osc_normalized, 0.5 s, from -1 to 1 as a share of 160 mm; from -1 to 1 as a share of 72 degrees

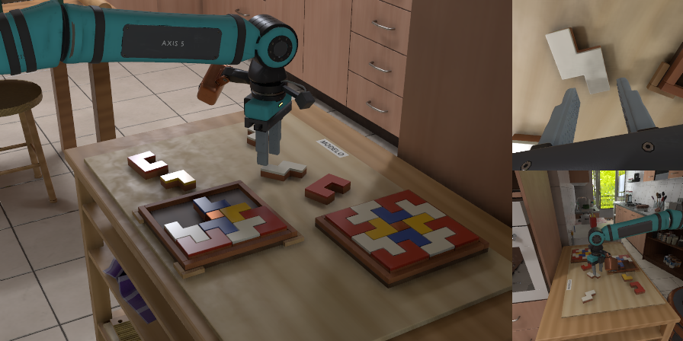R 854 245 57, 0 0 -100, -57 -82 0, 41. Camera 639 -1027 704, 13 87 -47, 99 -15 0

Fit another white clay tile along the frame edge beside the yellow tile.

[0.000, 0.000, -0.098, 0.000, 0.000, 0.000, 0.25]
